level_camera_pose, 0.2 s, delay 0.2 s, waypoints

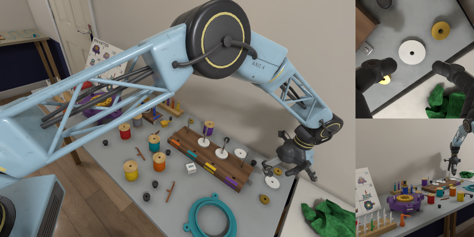R 454 584 405, 0 100 -1, 100 0 6, 55, tips 0 -40 163, 30 125 157, 0 38 166, -30 125 157. Base. Camera 645, 5 63 78, 100 -8 0
R614646351500600499600500506055t500500500i500500500m500500500r500500500 B500500500

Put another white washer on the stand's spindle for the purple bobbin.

R614647351500600500600500507056
